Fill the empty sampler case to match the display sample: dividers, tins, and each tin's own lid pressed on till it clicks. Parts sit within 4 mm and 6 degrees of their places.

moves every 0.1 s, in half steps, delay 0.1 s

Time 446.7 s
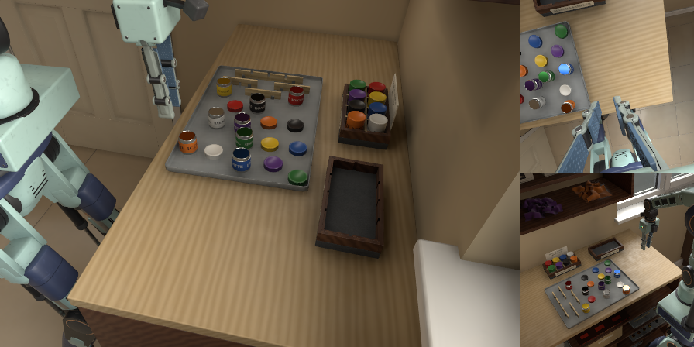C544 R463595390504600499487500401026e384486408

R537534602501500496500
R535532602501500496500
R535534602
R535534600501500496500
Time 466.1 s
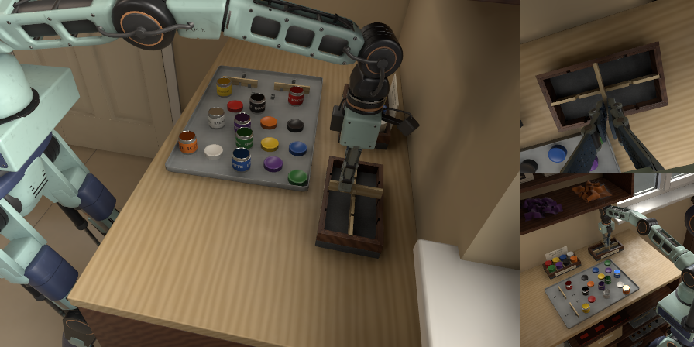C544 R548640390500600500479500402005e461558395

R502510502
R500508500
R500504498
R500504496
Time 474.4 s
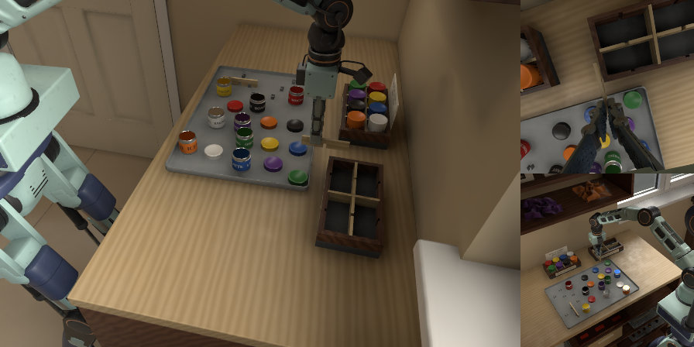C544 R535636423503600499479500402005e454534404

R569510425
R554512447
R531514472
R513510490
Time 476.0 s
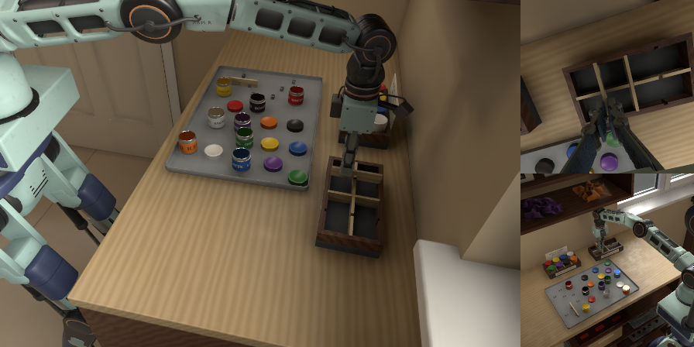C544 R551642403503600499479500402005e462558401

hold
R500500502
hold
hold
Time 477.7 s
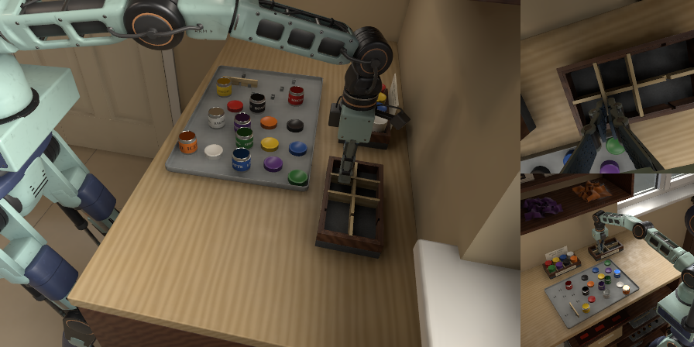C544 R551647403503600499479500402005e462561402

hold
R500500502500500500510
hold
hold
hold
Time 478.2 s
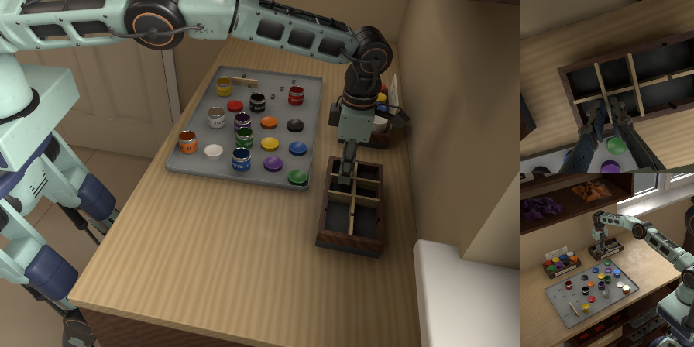C544 R551647404503600499479500402013e462561402

R500484500
R498454502
R487442522500500500510
R466454553
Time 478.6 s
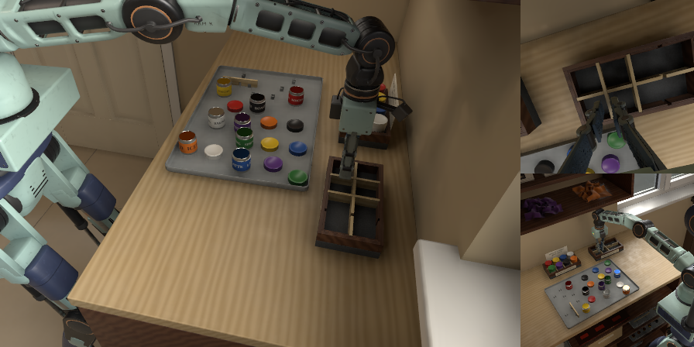C544 R550641404503600499478500402016e462558402

R449476579500498500500
R445492588e472422516
R443500590
R445504590502500502500
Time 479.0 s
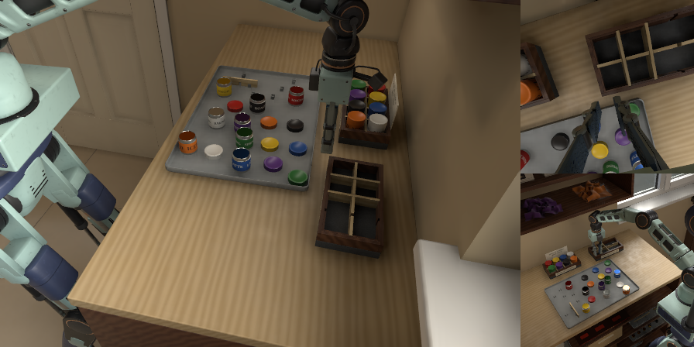C544 R540637421503600499479500402026e456540405

R443502594
R443504592500498504500
R445504590
R443504592
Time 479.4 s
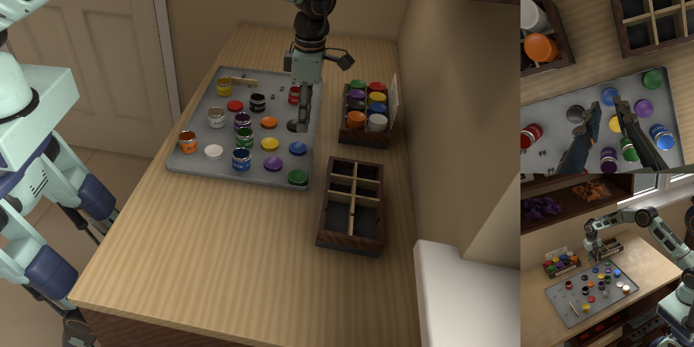C544 R528637440502600499480499402026e452531412

R443502592
R443502592
R445504592502498502500
R445504590
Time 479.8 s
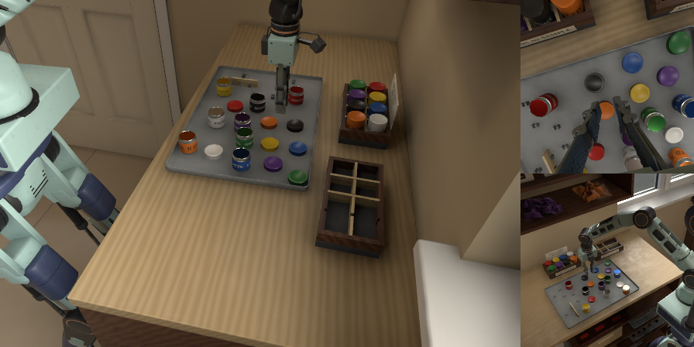C544 R515638460502600499480499402026e448525422

R445502590
R443502592
R445504592e487500542
R445504590
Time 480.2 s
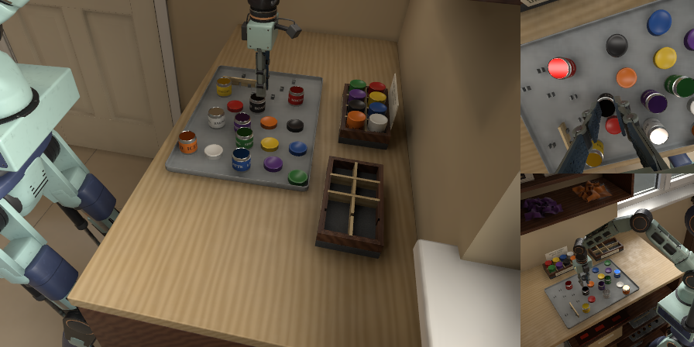C544 R503639480501600499481500402026e444523432

R443504592502498502500
R445502592
R445504590
R445504590
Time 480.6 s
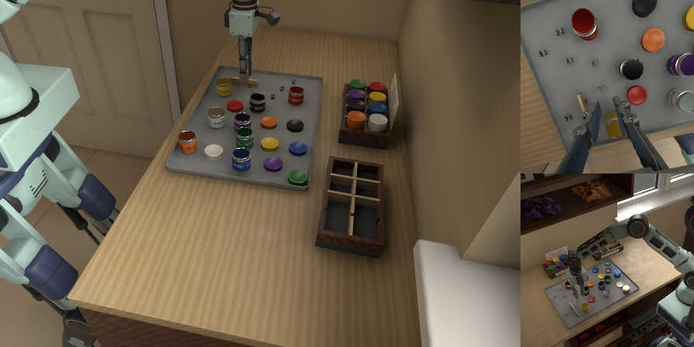C544 R491639500501600500482500402026e440524442

R451510577500498502500
R468524552
R483528526
R497514508
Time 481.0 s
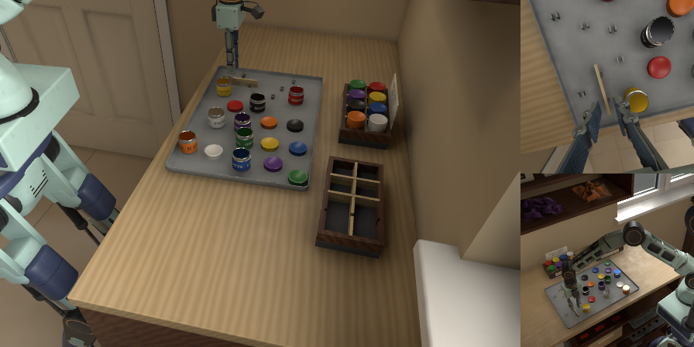C544 R482643513500600499483499402026e437528452

hold
R500500500
hold
R500514500500500500492
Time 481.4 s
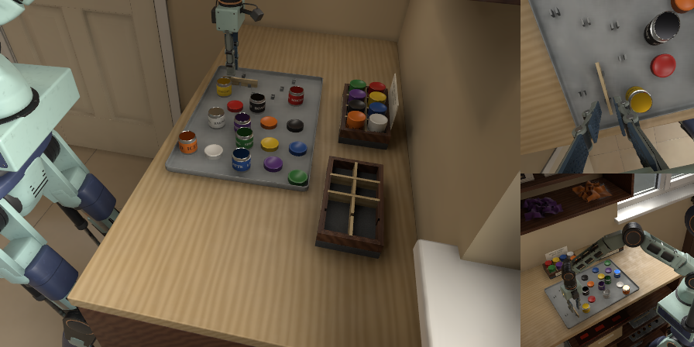C544 R482644514500600500483500402026e438529453

R502540498
R502550498
R502530500
R500510498500500500482
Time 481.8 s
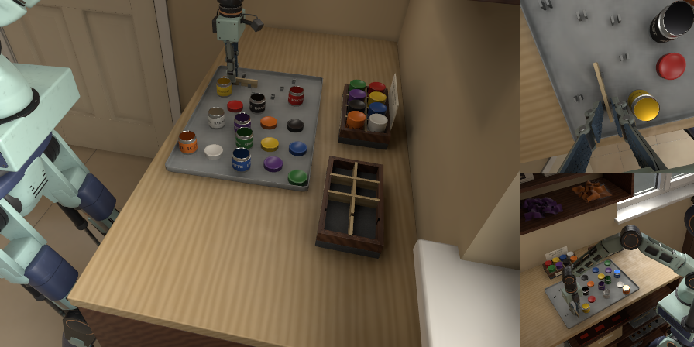C544 R482652514500600500483500402018e439532454

R500504498
hold
hold
R500470500
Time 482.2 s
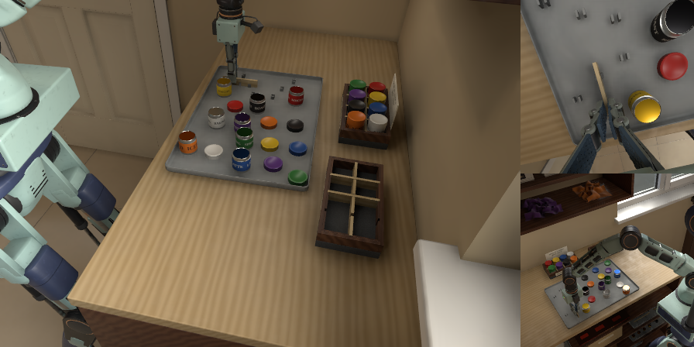C544 R482652514500600500483500402005e439533455

R501440496
R510430470
R519448443500500500500
R530470420e507466441
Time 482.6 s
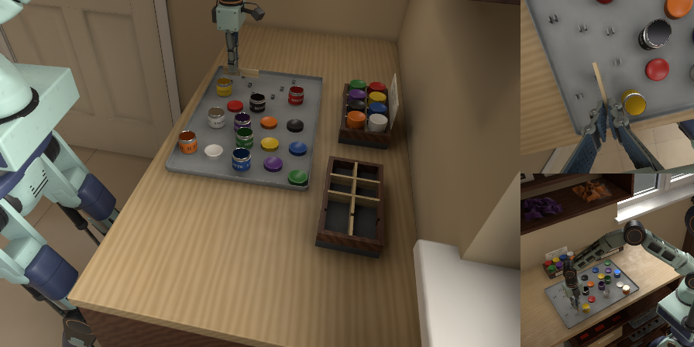C544 R484641510501600500483500402005e437527451

R534490405
R538500399500502500500
R539500396
R537500395
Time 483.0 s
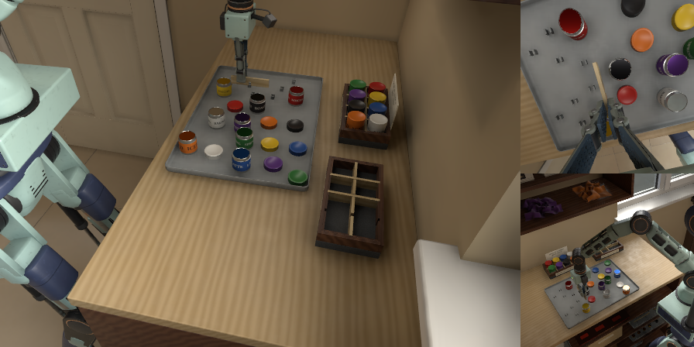C544 R491639489501600500482501402005e439520438

R537500395
R537500397498502500500
R537500397
R537500397
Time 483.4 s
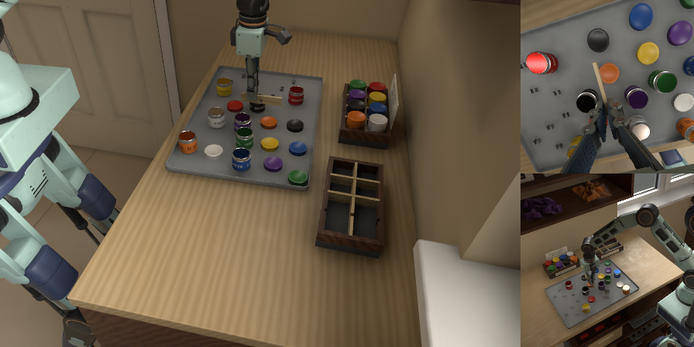C544 R499639467500600500481500402005e440517426

R537500397e511502442
R537500397
R537500397498502500500
R537500397
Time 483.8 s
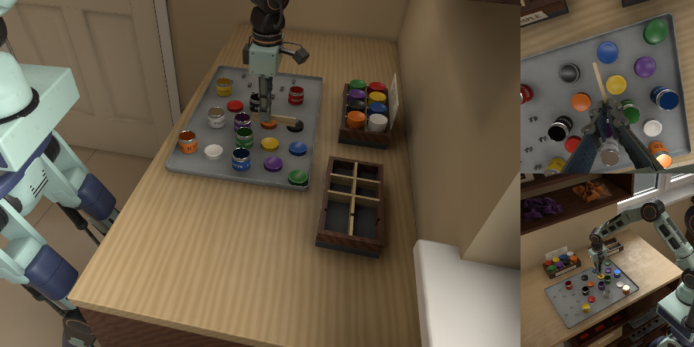C544 R506639447500600500481500402005e442517414

R537498397
R537500395
R537500397
R538500399
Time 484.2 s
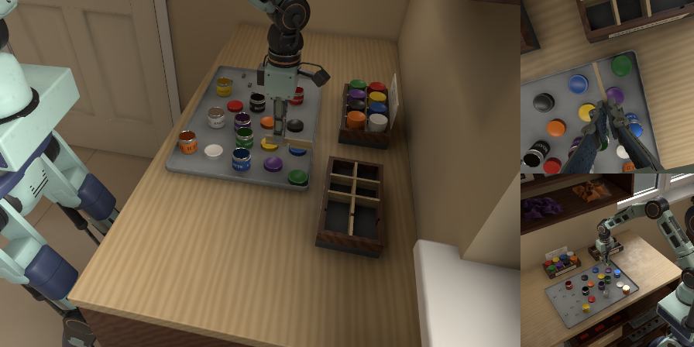C544 R515638422500600500480500402005e444520404

R538498399500502500500
R544500400
R552500403
R561500410
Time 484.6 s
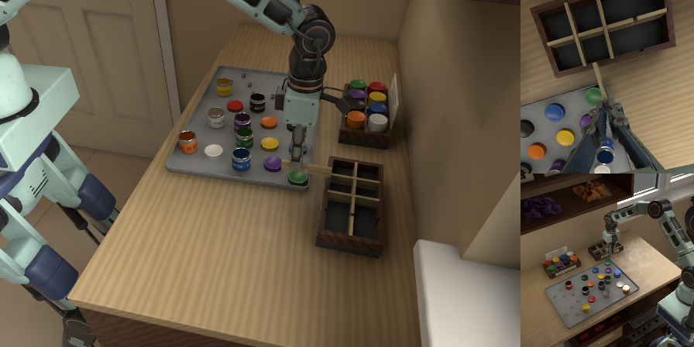C544 R523638403500600500479500402005e447525394

R568500417
R571500423498502498500
R570502429
R552506449
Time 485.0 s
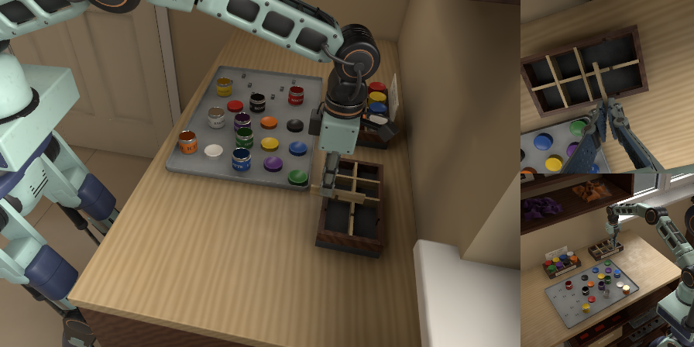C544 R539638383499600500479500402005e454541388

R531512472
R513508490
hold
R502500500
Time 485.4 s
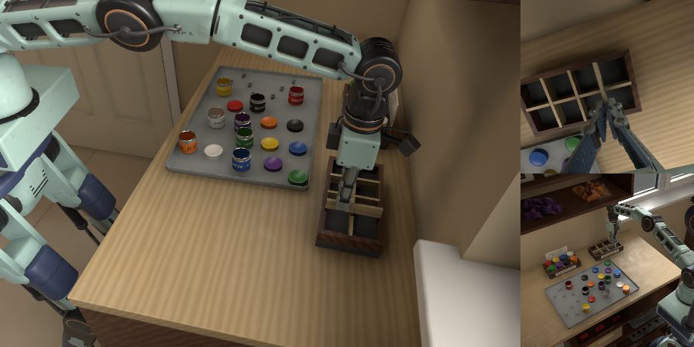C544 R545640377500600500479500402005e459555388

hold
hold
R498504502
R498508502
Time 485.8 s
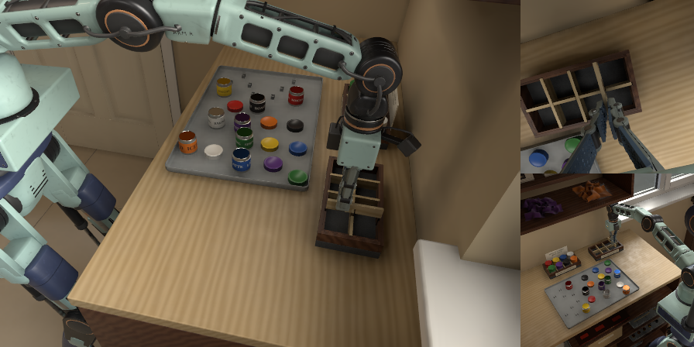C544 R545640377500600500478500402005e459555388

R500510500
R500510500
R500506498
hold
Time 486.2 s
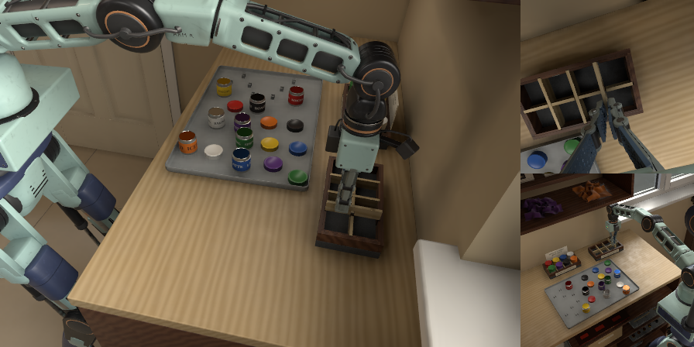C544 R545642377500600500478500402005e459555388

R500504496
R500506496
R500508498
R500510500
R500510502
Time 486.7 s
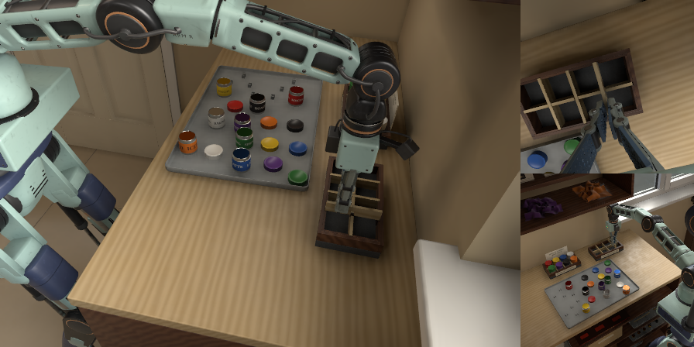C544 R545642377500600500478500402005e459556388

hold
hold
R500502500
R500494500
hold
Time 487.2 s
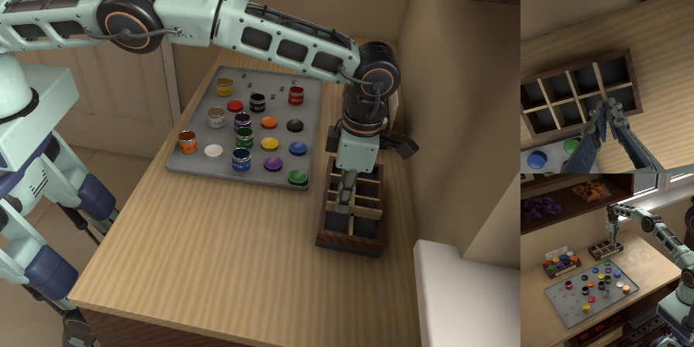C544 R545642377500600500478500402005e459555388

hold
hold
hold
R500504500500500498500
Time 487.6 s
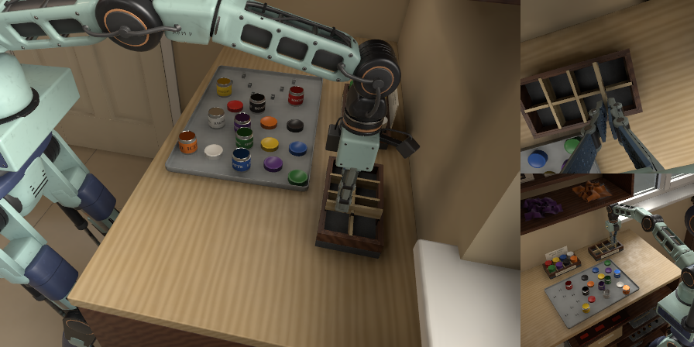C544 R545641377500600500478500402005e459555388

R500508500
R500506500
hold
R502504502
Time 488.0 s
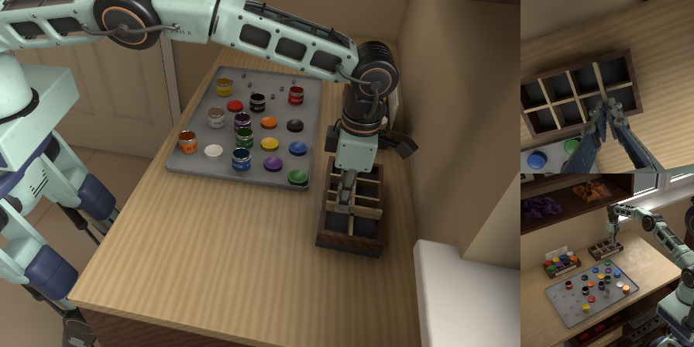C544 R545642377501600500478500402005e458554388

R502506504
R502508502
R500510498
hold
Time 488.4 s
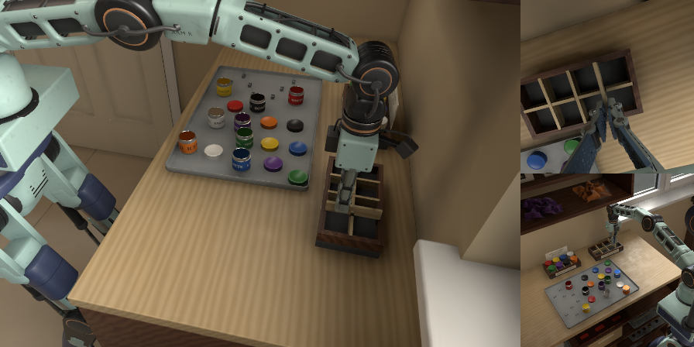C544 R545642377501600499478500402005e459554388

hold
R500502500
R500494500
hold
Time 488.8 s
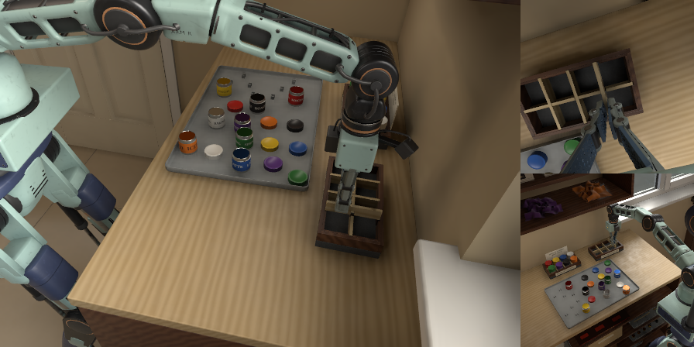C544 R545642377501600500478500402005e458554388

hold
hold
R502504500
R502506500500500502500
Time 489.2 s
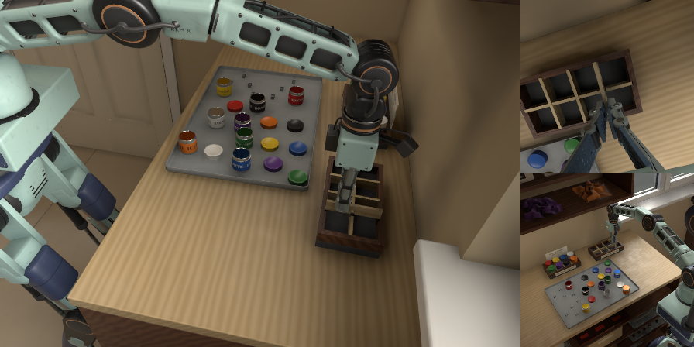C544 R545641377501600500478500402005e458553388

R500506500
R500504498
R498502496
R499504494
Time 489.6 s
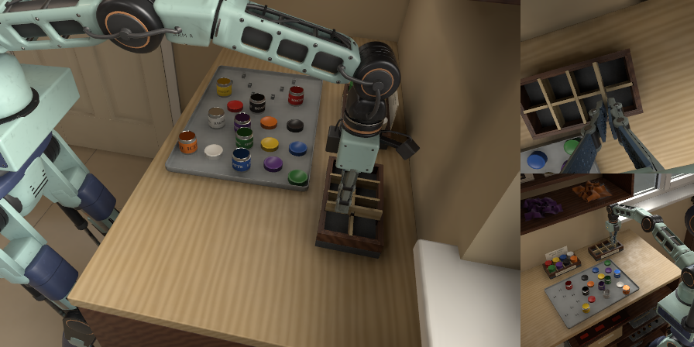C544 R545642377500600500478500402005e459555388

R500504498
R500504502
hold
R500502502
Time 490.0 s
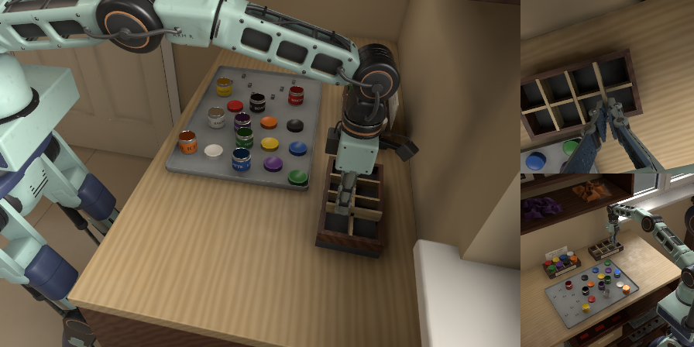C544 R545642377500600500478500402005e459555388

hold
hold
R500510500
R500520500
R502524500
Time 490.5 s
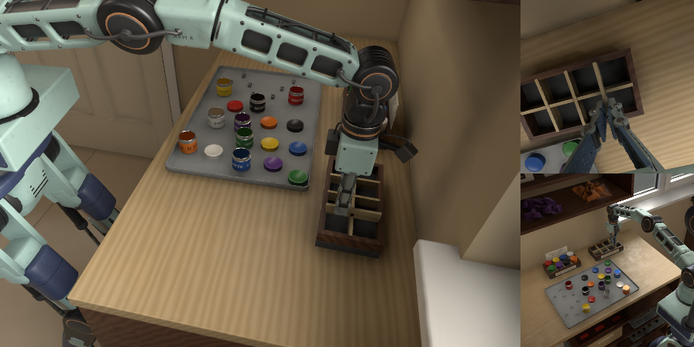C544 R545643377500600500478500402005e459556388

R502520500
R500514500
hold
R500500500
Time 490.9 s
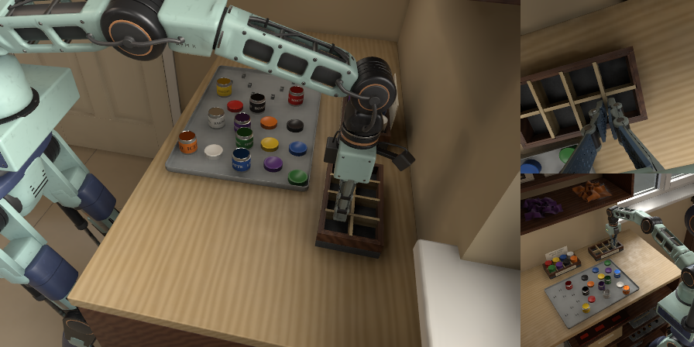C544 R545648377500600500478500402005e459558388

hold
R500500500500500500510
hold
hold
hold
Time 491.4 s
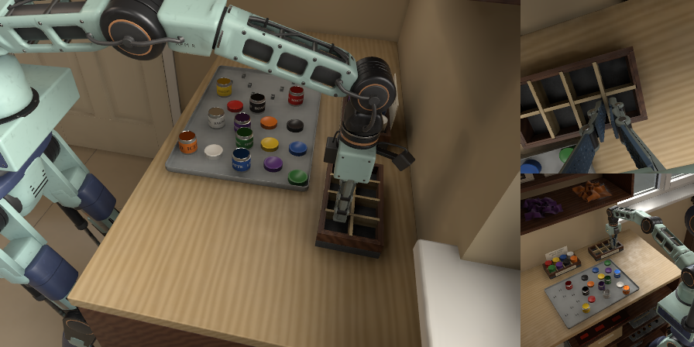C544 R545648377500600500478500402015e459558388

R496500500500500500540
R474498505500498498500e481446480
R449498508500496496500
R425492515500492496500
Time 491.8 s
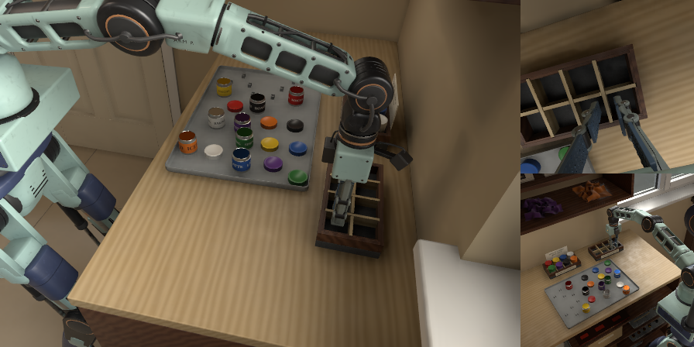C544 R544648377500600500479500402027e458554386

R402494524500490498500
R401492549500488498500
R423490574502486498500
R455490604502482500500
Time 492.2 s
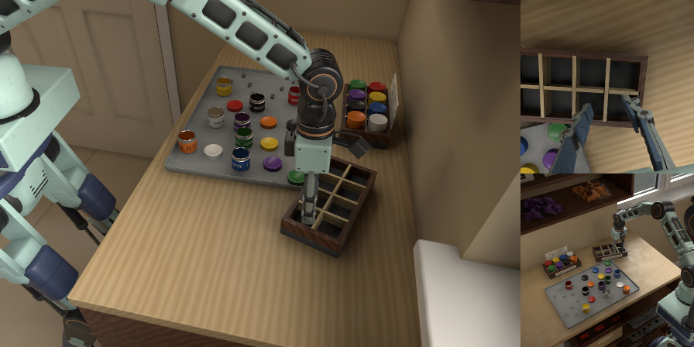C544 R527647381507600497482499402055e447530384

R481488621502482500500
R496490631504484500500
R508490642504482498500
R518490645505482493500e508500547
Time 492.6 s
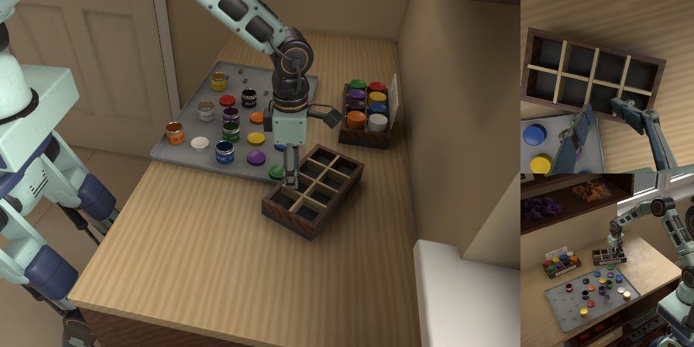C544 R521645400509600497489498401057e445523393

R515496635505484495500
R510496610503488496500
R508492608501490494500
R508492614501490494500
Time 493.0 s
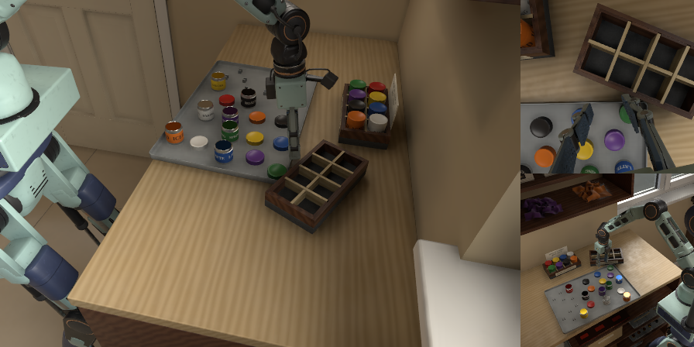C544 R523643428513599499499500400056e446523405

R508494612501490494500
R510494608501490494500
R508492608501490494500
R508492610501490494500
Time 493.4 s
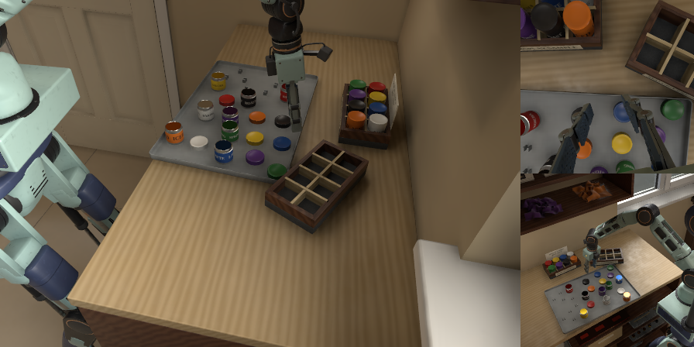C544 R525642451517599501506500400056e447524418

R508492610501490494500
R508494608501492494500
R508494608501492494500
R506498592501492494500e505528542
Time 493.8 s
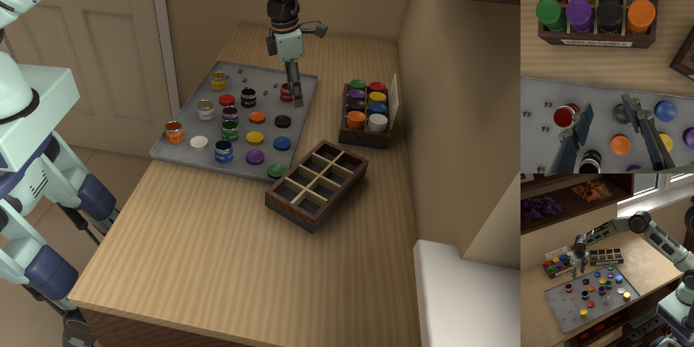C544 R527640475521598502513499401056e448529431

R505504568501492496500e504524530
R503506538e502516518
R502504516
R500500504502500498500
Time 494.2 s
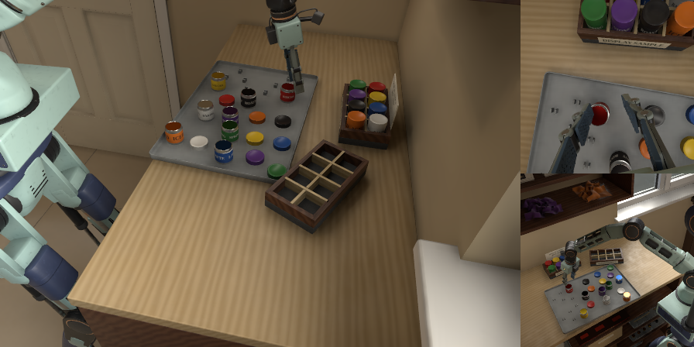C544 R528641490523597503518499402056e449535438

hold
hold
R498500500500498500500
R489498507500488500500
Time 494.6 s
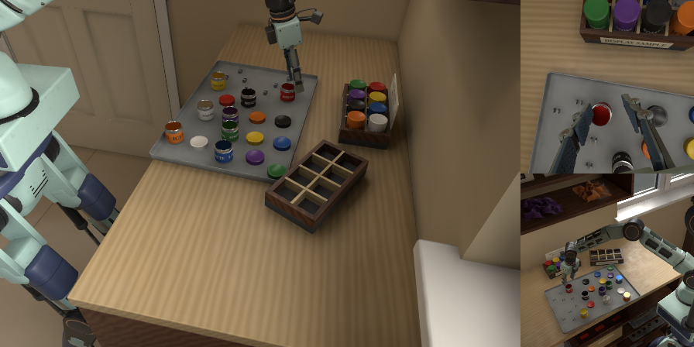C544 R528641491524597504518500402056e449534438

R480494517500478500500
R474498519500474500500
R476504517500476500500
R485504512500486500500
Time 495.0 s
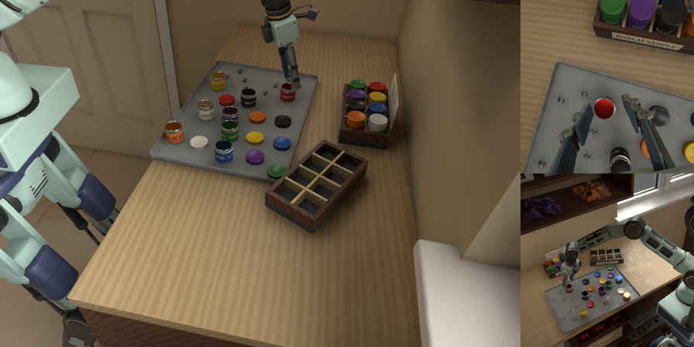C544 R525640493524597507529500404056e448532437

hold
hold
hold
hold
R502504498500492502500
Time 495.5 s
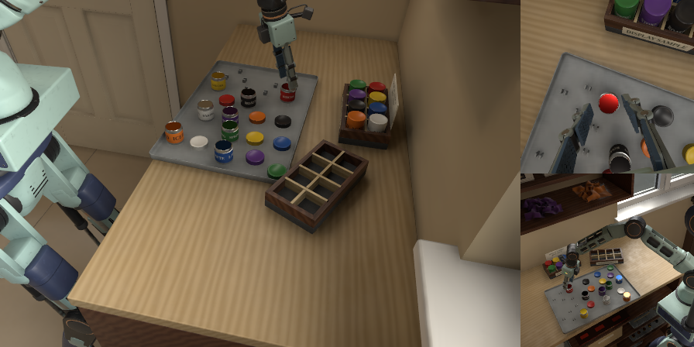C544 R522641495523597509537500407056e448532437

R503510496500484502500
R503522496500484500500
R500532498500490500500
R498528500500496500500
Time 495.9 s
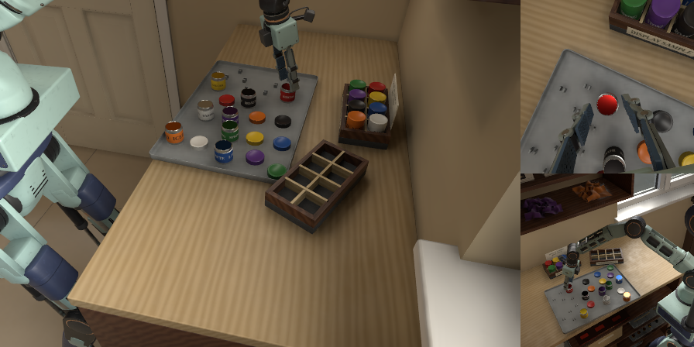C544 R523643494522597511545500410056e449534435

R502516500500498500460
R500506500500500500460
R500504500500500500460
R500502500500500500460
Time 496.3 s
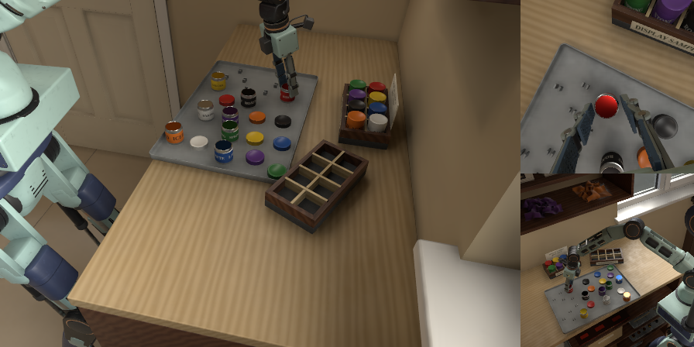C544 R523647494521597511547500412051e451536435

R500502500500500500490
R500502500500500500490
R500502500500500500490
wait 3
R498478484
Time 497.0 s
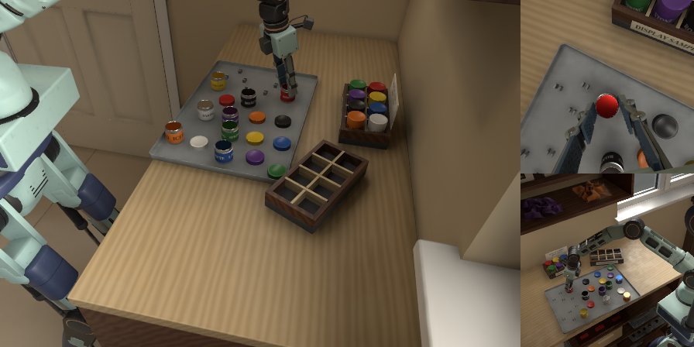C544 R523647494521597511547500412042e451536435

R493458463
R492458433
R488478407500498500500
R492490392500496500500
